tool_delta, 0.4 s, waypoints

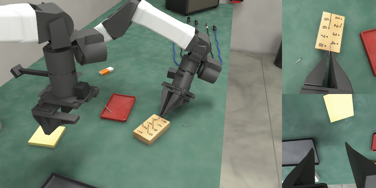R -204 408 476, 1 100 -4, 26 3 96, 75. L 70 493 613, -38 78 -50, -79 1 61, 8. Camera 523, 0 57 82, 100 -1 0

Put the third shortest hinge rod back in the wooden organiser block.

R500500500500500500500 L500500500500500500492
